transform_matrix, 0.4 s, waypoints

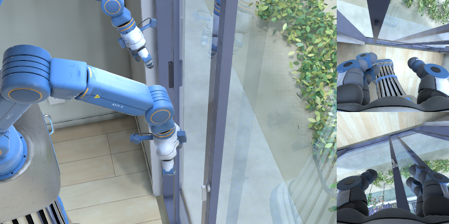R 457 -342 1232, 17 2 -99, 43 90 9, 58, tips 0 -41 116, 15 39 118, -15 39 118. L 534 95 1179, 31 -30 -90, 2 -95 32, 56, tips 0 40 116, 15 -38 118, -15 -38 118. Camera 153 -1141 2367, 23 62 -75, 93 -36 -1
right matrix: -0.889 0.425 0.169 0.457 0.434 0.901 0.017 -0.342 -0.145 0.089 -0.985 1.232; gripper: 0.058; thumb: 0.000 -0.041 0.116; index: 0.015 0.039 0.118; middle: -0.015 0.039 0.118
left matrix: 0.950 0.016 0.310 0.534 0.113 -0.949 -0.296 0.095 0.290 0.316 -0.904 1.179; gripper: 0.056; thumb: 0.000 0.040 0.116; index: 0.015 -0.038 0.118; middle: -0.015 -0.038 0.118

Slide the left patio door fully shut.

right matrix: -0.746 0.615 0.256 0.464 0.641 0.767 0.026 -0.329 -0.180 0.184 -0.966 1.209; gripper: 0.035; thumb: 0.000 -0.027 0.114; index: 0.015 0.026 0.116; middle: -0.015 0.026 0.116
left matrix: 0.875 0.021 0.484 0.548 0.219 -0.909 -0.355 0.086 0.433 0.417 -0.800 1.147; gripper: 0.033; thumb: 0.000 0.029 0.115; index: 0.015 -0.030 0.117; middle: -0.015 -0.030 0.117
